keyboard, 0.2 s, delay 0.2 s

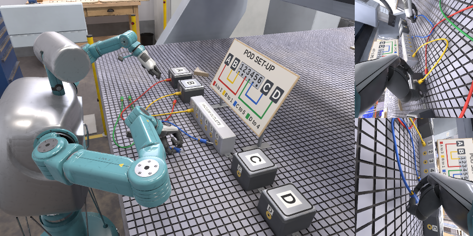R 11 648 733, 43 85 -29, 57 -1 82, 3, tips 18 34 106, 20 58 108, 7 45 62. L -99 549 1180, 38 88 30, -62 0 78, 14, tips 17 -27 106, 17 -68 108, 7 -43 74. Base. Camera 677, 1 56 83, 100 -1 0

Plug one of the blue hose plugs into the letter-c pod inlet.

R> d7 r3 s36 q7 x3 thumb 1 2 -1 index 1 -3 -2 middle 0 0 1
